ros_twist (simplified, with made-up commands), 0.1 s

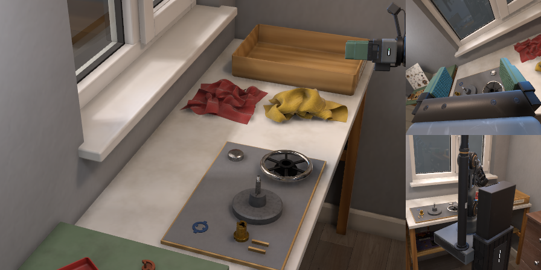R 324 -260 356, 97 -22 -7, -23 -91 -35, 94. Base. Camera 649 1196 1018, 2 -85 -53, -100 -2 -1

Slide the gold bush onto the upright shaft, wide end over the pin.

twist: {linear: {x: 0.103, y: 0.016, z: -0.029}, angular: {x: 0.00, y: 0.00, z: 0.09}}
gripper: {position: 0.094}
cmd_vel: {linear: {x: 0.000, y: 0.000}, angular: {z: 0.00}}
